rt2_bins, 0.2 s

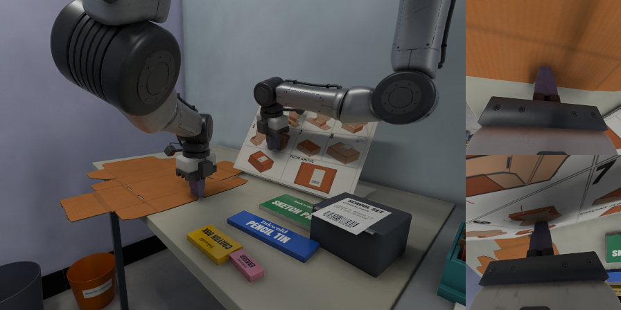R 373 -252 115, 9 -29 -95, -97 20 -15, 0. L 418 20 16, 7 -4 -100, 2 -100 5, 0. Base. Camera -85 368 260, 70 -67 -23, -69 -72 1

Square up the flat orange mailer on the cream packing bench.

0 128 125 128 127 128 127 252 128 130 127 128 128 128 255 128 128 128
